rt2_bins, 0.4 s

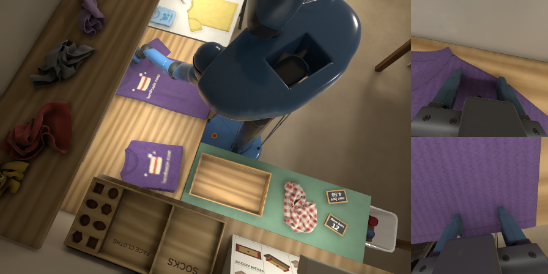R 276 47 15, 6 5 -100, 62 -79 0, 65. L 745 415 21, 56 44 -71, 62 -78 0, 65. Base. Camera -325 513 1398, 22 -15 -96, -56 -83 0

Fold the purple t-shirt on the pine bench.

0 128 129 129 127 128 128 96 129 129 126 128 128 128 95 128 128 128
